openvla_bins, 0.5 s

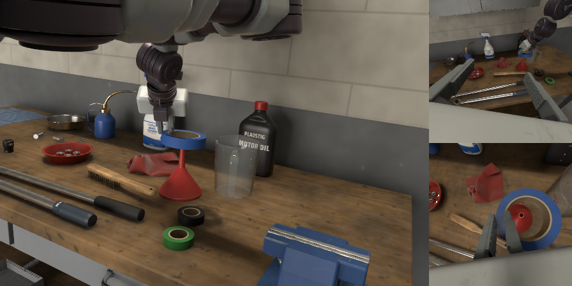R -122 -27 911, -5 61 79, 100 8 0, 16. L -455 -152 618, 54 2 84, 71 53 -47, 104. Camera 394, 7 -96 -28

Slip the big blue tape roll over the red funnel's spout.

127 127 130 129 128 128 1 128 128 127 128 128 128 255
